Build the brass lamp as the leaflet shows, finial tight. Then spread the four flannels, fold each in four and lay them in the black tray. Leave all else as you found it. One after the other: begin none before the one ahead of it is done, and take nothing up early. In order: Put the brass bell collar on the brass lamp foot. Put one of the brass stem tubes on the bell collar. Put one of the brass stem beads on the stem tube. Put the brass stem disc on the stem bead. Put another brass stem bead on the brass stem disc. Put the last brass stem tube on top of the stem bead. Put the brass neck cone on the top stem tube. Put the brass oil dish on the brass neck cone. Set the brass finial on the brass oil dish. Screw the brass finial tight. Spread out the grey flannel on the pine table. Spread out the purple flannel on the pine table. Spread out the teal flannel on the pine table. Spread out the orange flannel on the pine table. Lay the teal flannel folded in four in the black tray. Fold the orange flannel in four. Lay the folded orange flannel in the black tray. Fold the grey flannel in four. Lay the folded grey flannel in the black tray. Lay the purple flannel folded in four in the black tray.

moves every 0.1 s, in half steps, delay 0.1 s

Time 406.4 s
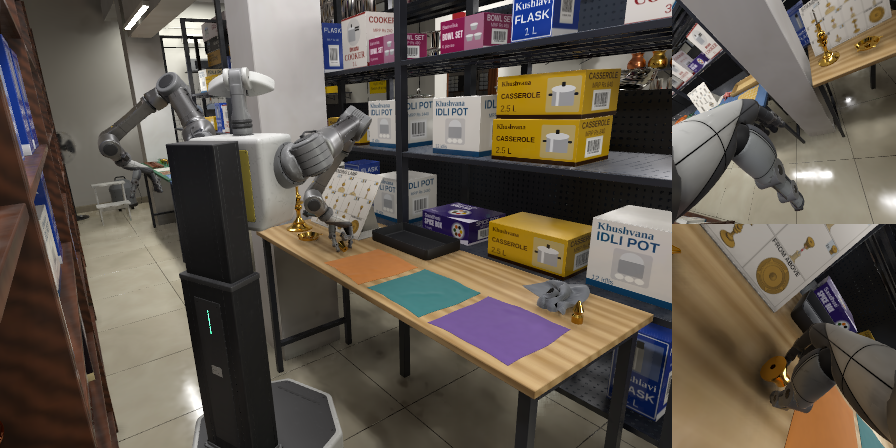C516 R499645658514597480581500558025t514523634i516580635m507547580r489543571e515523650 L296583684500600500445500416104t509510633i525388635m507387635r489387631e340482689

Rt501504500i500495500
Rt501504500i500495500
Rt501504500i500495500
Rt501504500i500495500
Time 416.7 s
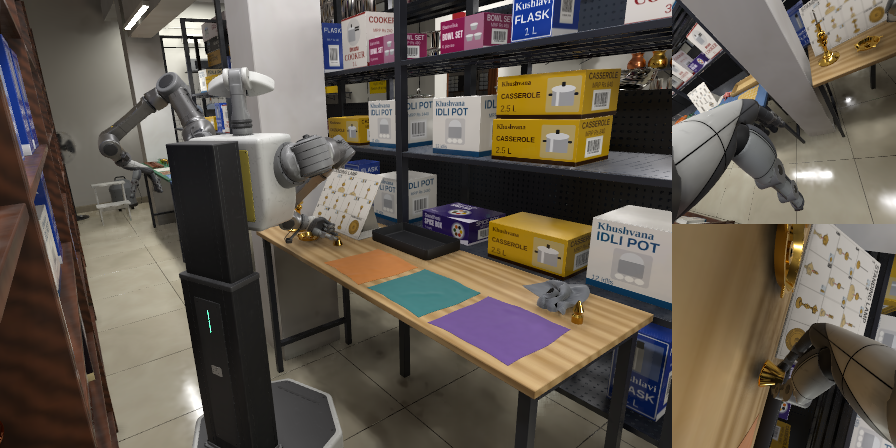C516 R492640674586547479524500597011t515531634i517567635m507549568r489546560e499549656 L296583684500600500445500416104t509510633i525388635m507387635r489387631e340482689

Rt501514496
R499496498501500504500t501514496
R501494497504500509500t501514496
R501492497507502517500t501514496
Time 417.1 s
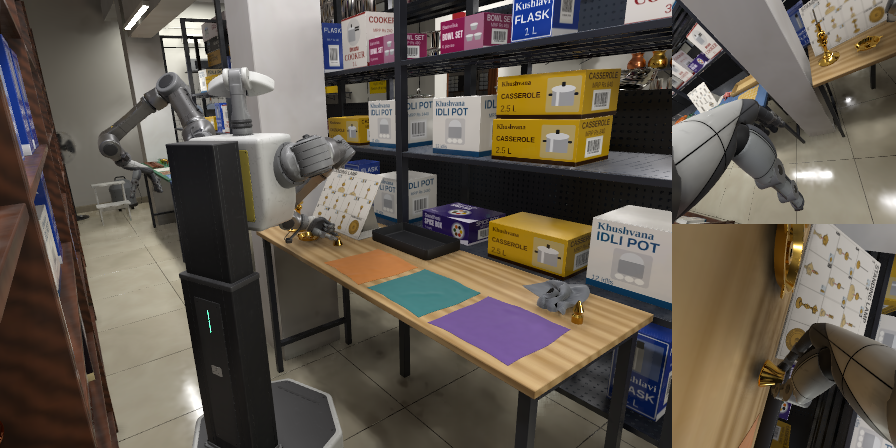C516 R492640674585549479524500597011t515531634i517568635m507549568r489546560e500548655 L296583684500600500445500416104t509510633i525388635m507387635r489387631e340482689

R501490497507504523500t501514496
R504490499508504525500t501514496
R504490499508502525500t501514496
R504490499508502525500t501514496
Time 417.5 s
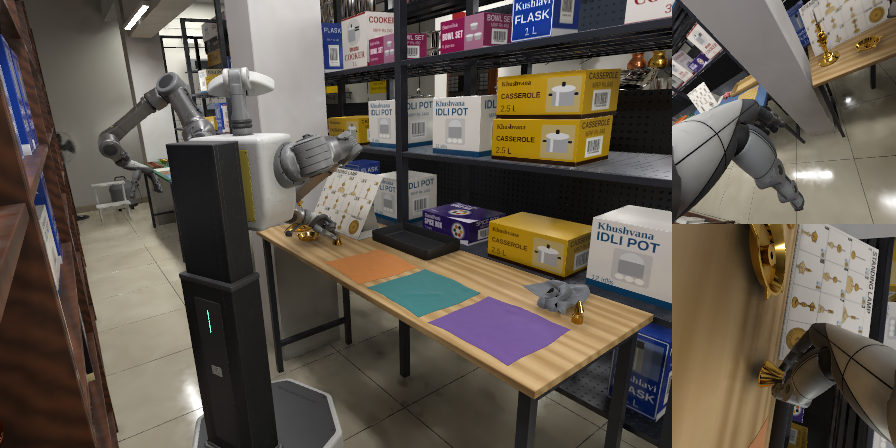C516 R492639674575563481526499597011t515531634i517568635m507549568r489546560e510544653 L296583684500600500445500416104t509510633i525388635m507387635r489387631e340482689

R502490499508504525500t501514496
R504492499508504525500t501514496e552494479
R504492499508504525500t501514496e556496478
R505492496508504525500t501514496e549492478
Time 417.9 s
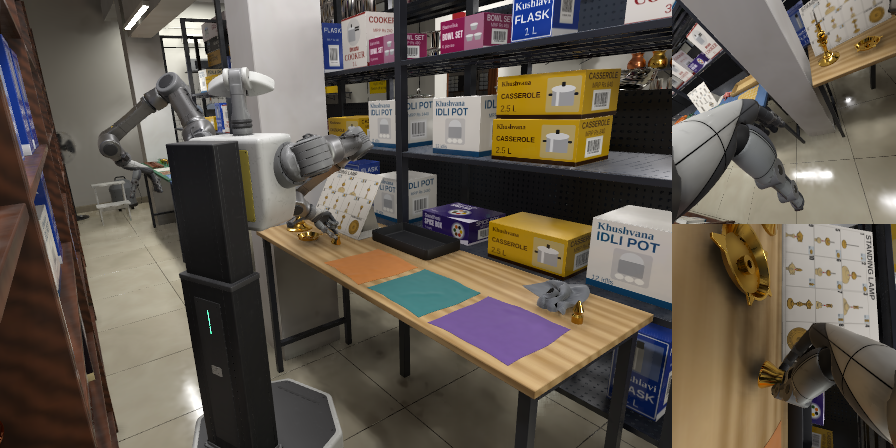C516 R492638674561577483528499596011t515531634i517568635m507549568r489546560e521542649 L296583684500600500445500416104t509510633i525388635m507387635r489387631e339482689

R503492497508504525500t501514496
R504492499508504527500t501514496
R504492499508502527500t501514496
R504492499508502525500t501514496
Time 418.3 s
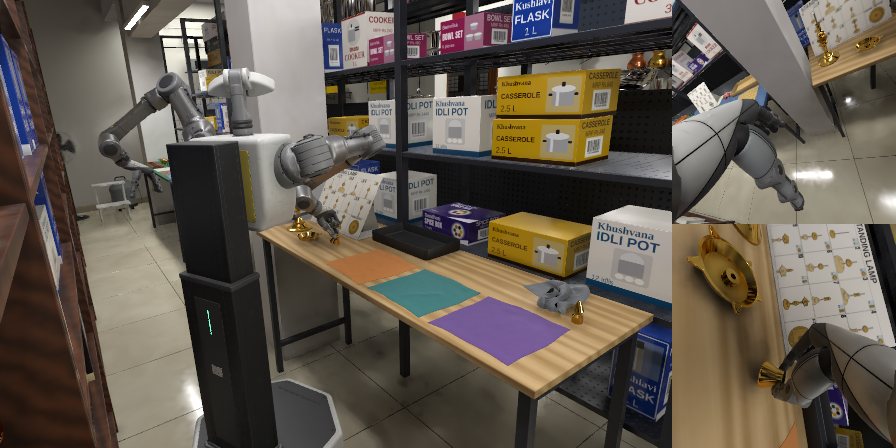C516 R492637675544589487531499595011t515531634i517568635m507549568r489546560e532540643 L296583684500600500445500416104t509510633i525388635m507387635r489387631e340482689

R506492498508504525500t501514496
R505494496508504525500t501514496
R503494497508504525500t501514496
R503494497506502521500t501513496
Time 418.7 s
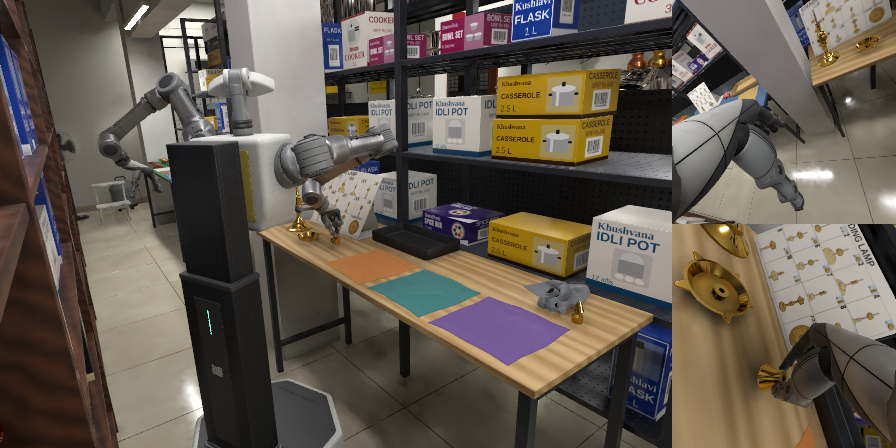C516 R492637675526596491534500594011t515531634i517568635m507549568r489546560e541539636 L296583684500600500445500416104t509510633i525388635m507387635r489387631e340482689

R503494497507502517500t501513496
Rt501513496
R501496497501500504500t501513497
Rt501513497
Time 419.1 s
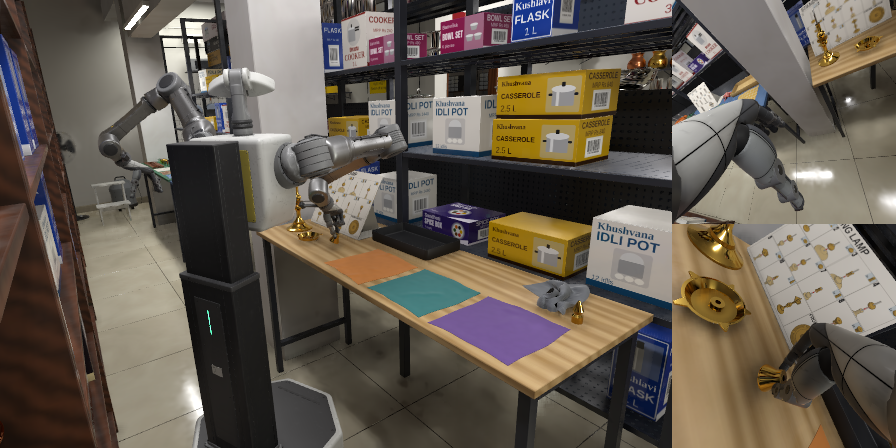C516 R492636675517598494535500594011t515531634i517568635m507549568r489546560e545540632 L296583684500600500445500416104t509510633i525388635m507387635r489387631e340482689

Rt501513497
Rt501514496
R504498499501500504500t501514496
R504496500504502509500t501514496
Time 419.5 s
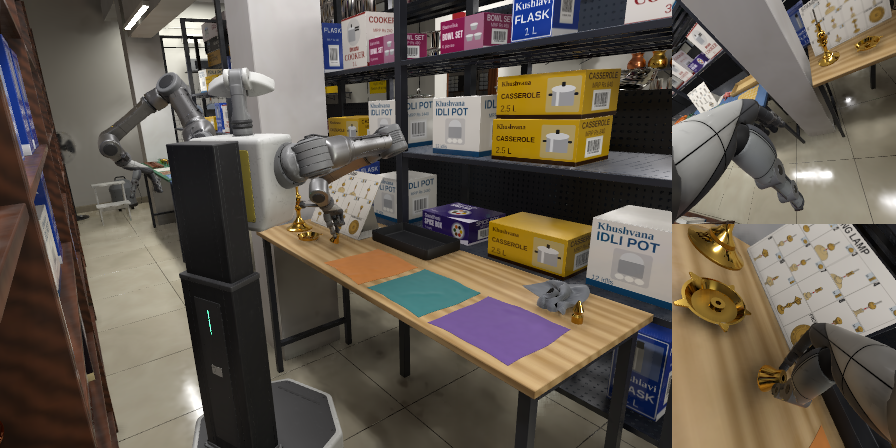C516 R492636675516599494535500594011t515531634i517568635m507549568r489546560e546540631 L296583684500600500445500416104t509510633i525388635m507387635r489387631e340482689

R506496500506502515500t500513496
R508496499508500520500t500513496
R510494498511502523500t500513496
R511494500511502523500t500513497
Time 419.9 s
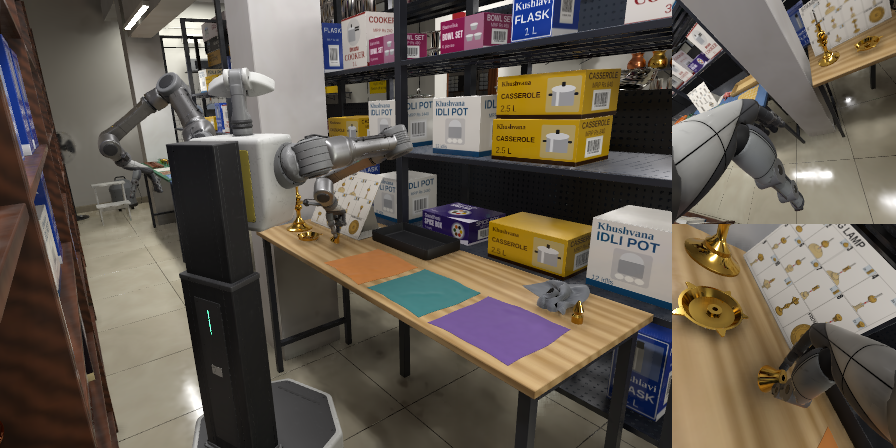C516 R493636676503600499536500593011t515531634i517568635m507549568r489546560e553541624 L296583684500600500445500416104t509510633i525388635m507387635r489387631e340482689

R511496500510502524500t500513497
R511496500510502524500t500513497
R511496500511502523500t500513496
R512496502511502523500t500513496
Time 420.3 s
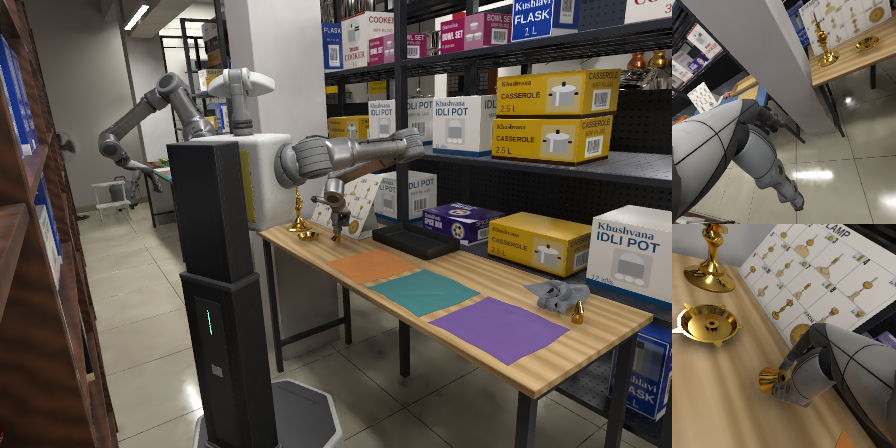C516 R494636677486599507537499593011t515531634i517568635m507549568r489546560e561544614 L296583684500600500445500416104t509510633i525388635m507387635r489387631e339482689

R511498500510502524500t500513496
R511498500510502524500t500513496
R511496500511502523500t500513497
R511496500511502523500t500513497
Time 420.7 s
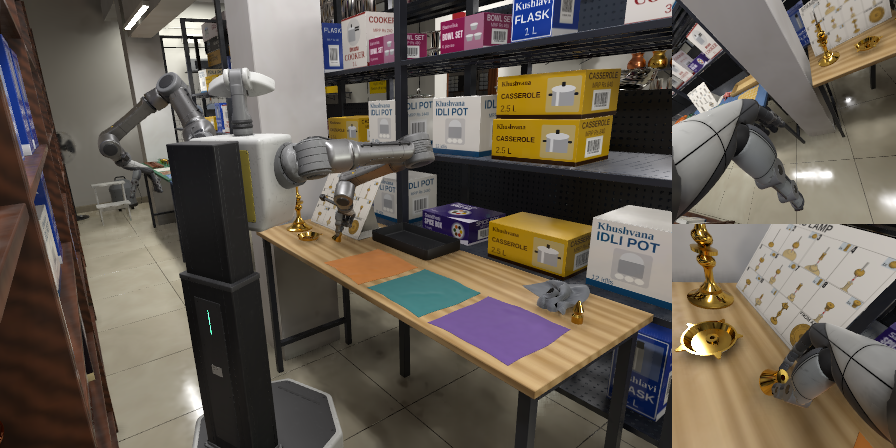C516 R496635678469594514539499592010t515532634i517568635m507549568r489546560e567548603 L296583684500600500445500416104t509510633i525388635m507387635r489387631e339482689

R509498501510500524500t500513497
R509498501510500524500t500513496
R509498501511502523500t500513496
R511498500511502523500t500513496
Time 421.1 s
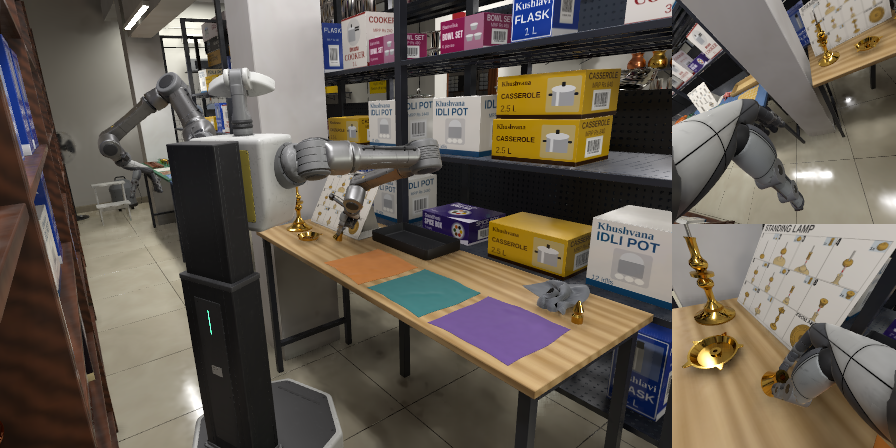C516 R497635679453586521540500592010t515532634i517568635m507549568r489546560e570552594 L296583684500600500445500416104t509510633i525388635m507387635r489387631e339482689

R511498500510502524500t500513496e509540453
R509498501510502524500t500513497e508548450
R508500499510502520500t500513497e504542460
R508498499508502514500t500513497e502530471
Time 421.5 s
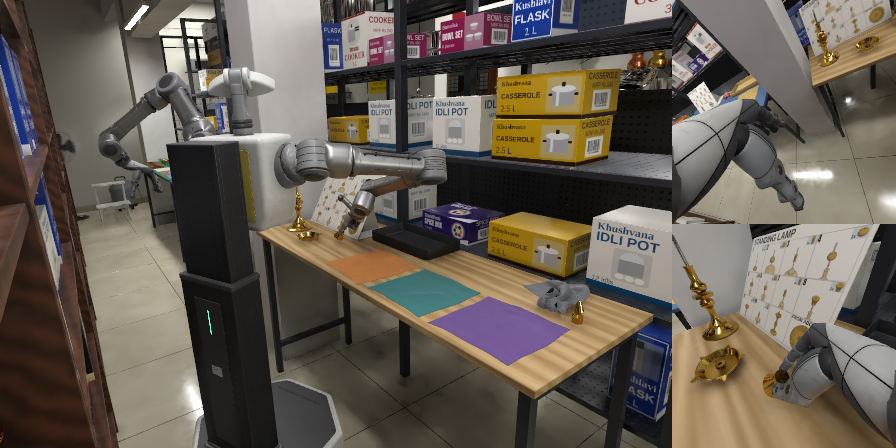C516 R498635680439575527541500591010t515532634i517568635m507549568r489546560e572561584 L296583684500600500445500416104t509510633i525388635m507387635r489387631e339482689

R504498499504502509500t500513496e500520483
Rt500513496
Rt500513496
Rt500513496
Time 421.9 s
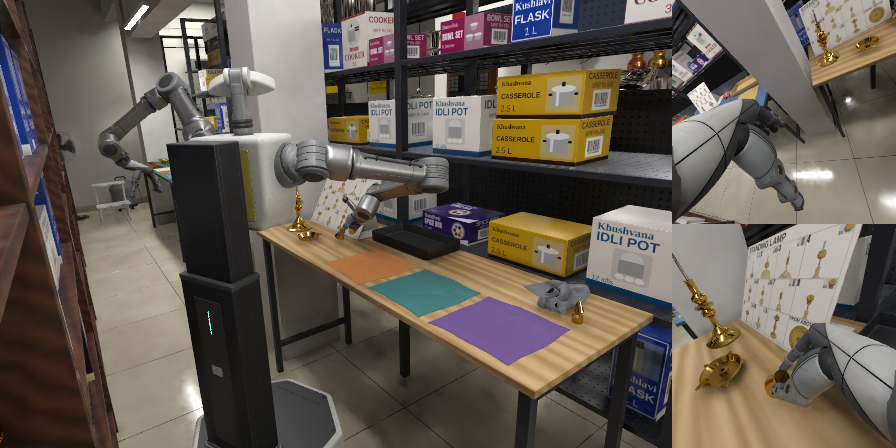C516 R499635680436571529542500591010t515532634i517568635m507549568r489546560e572563582 L296583684500600500445500416104t509510633i525388635m507387635r489387631e339482689

Rt500513496
R501500497t500513497
R501502497t500513497e497512499
R499508498t500513497e496522495
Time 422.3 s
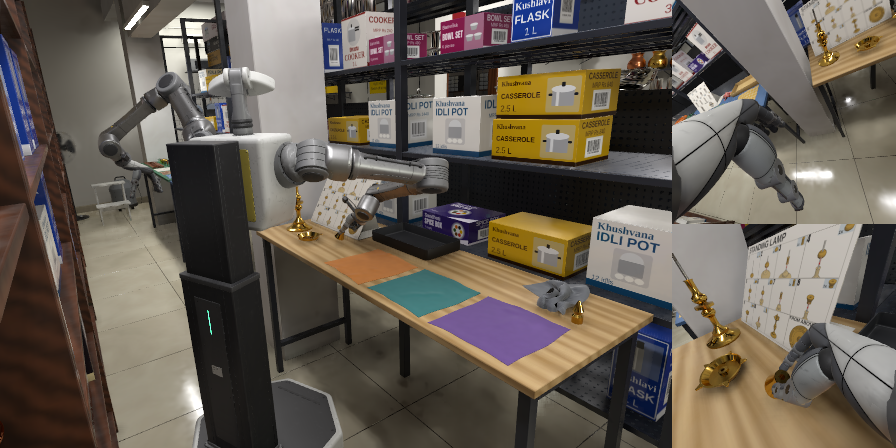C516 R499635680436571529542500591010t515532634i517568635m507549568r489546560e572565581 L296583684500600500445500416104t509510633i525388635m507387635r489387631e339482689

R499510498t500513496e496520495
R501512497t500513496e497516497
R501512497t500513496e496520495
R501512497503500501500t500513496e495522493
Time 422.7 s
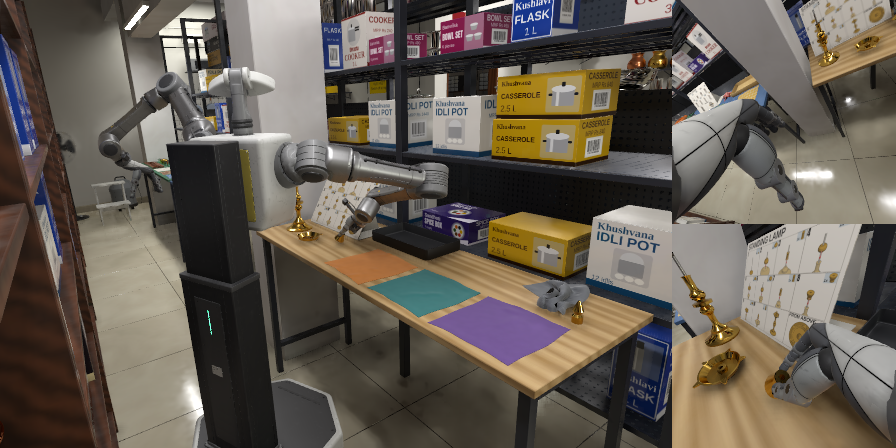C516 R499638680436571529542500591010t515532634i517568635m507549568r489546560e571569580 L296583684500600500445500416104t509510633i525388635m507387635r489387631e339482689

R501512497503500503500t500513496e495520493
R497508499503500507500t500513496e493526492
R494504500505500513500t500513497
R493506498508500516500t500513497
